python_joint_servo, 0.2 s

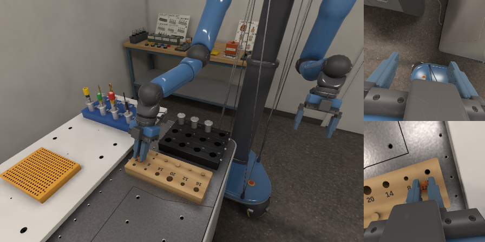R joints 7 31 60 0 -69 0, 697 -289 941, 38 -4 -92, -12 -99 0, 16. L joints 6 -20 135 2 -93 -6, 377 240 1013, 37 0 -93, 1 -100 0, 94. Torso joints 808. Base. Camera 1068 40 1449, -73 -33 -60, -42 91 1
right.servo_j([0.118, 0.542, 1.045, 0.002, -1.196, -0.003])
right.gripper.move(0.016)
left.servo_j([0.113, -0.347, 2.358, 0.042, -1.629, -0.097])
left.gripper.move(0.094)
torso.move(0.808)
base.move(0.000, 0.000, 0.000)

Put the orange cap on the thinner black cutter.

right.servo_j([0.118, 0.538, 1.075, 0.000, -1.223, 0.002])
right.gripper.move(0.000)
